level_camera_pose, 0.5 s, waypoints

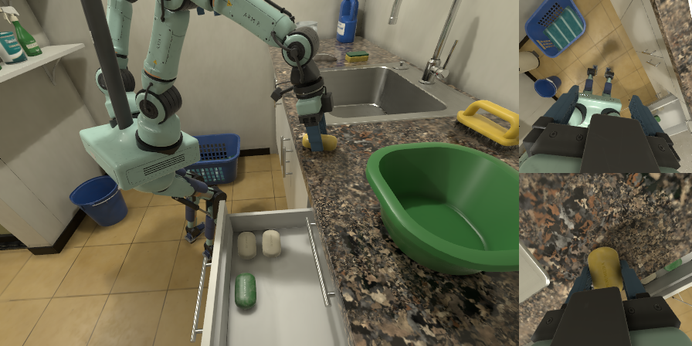R 132 334 525, 24 97 -9, -36 0 -93, 54. L -198 89 1081, 0 100 0, 73 0 -68, 94. Camera 1264, -4 64 77, 100 7 0
R533584381524597491464500407054 L450522520500600500573500432094

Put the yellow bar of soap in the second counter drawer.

R532576381524597491464500407044
